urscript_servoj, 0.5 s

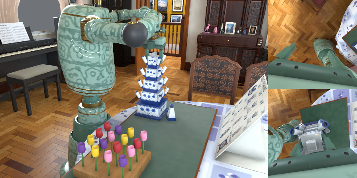R joints 98 59 -80 135 128 -103 -134, 362 -184 310, 9 18 -98, 89 -45 0, 62. L joints 127 79 -109 130 -118 116 -167, 346 340 317, 0 0 -100, 1 -100 0, 110. Torso joints 335. Base. Camera 219 -1314 568, 3 94 -34, 100 -3 1
servoj([1.7188, 1.0274, -1.4026, 2.3581, 2.2302, -1.8024, -2.3419]) # right
rq_move(112) # right
servoj([2.2171, 1.3842, -1.9105, 2.2752, -2.0545, 2.0182, -2.9230]) # left
rq_move(0) # left
set_torso([0.335])
set_base([0.000, 0.000, 0.0000])

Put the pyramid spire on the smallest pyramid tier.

servoj([1.7489, 1.0251, -1.3958, 2.3516, 2.2725, -1.8199, -2.3339]) # right
rq_move(93) # right
set_base([0.000, 0.000, -0.0001])
